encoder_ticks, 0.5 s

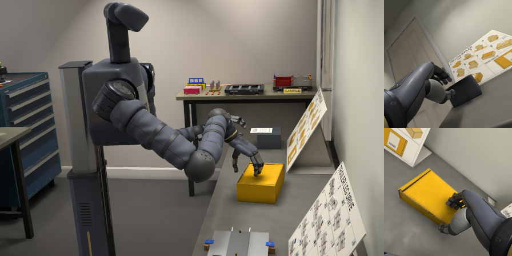R joints 54 18 -74 111 24 -100 85, 475 3 92, -6 6 -100, 99 -13 -6, 57, tips 15 11 125, 21 82 125, 3 84 126, -13 83 122, -27 85 109. L joints -4 21 48 71 126 -59 -105, 469 561 77, 91 -9 -40, -40 4 -91, 22, tips 15 -29 124, 21 -65 126, 4 -65 125, -13 -66 122, -27 -68 109. Torso joints 713. Base. Camera 447 -1646 736, -9 96 -28, 100 8 -6
2661,2256,1202,3310,2326,911,3018,57,15,11,125,21,82,125,3,84,126,-13,83,122,-27,85,109,2001,2286,2590,2857,3485,1378,852,22,15,-29,124,21,-65,126,4,-65,125,-13,-66,122,-27,-68,109,713,0,0,2048

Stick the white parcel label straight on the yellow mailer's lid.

2687,2415,1249,3389,2425,1104,2793,32,15,23,125,21,71,125,4,71,125,-13,71,122,-28,72,109,2001,2286,2590,2855,3486,1377,851,22,15,-28,124,20,-65,125,5,-65,125,-13,-66,122,-27,-67,109,714,0,0,2048
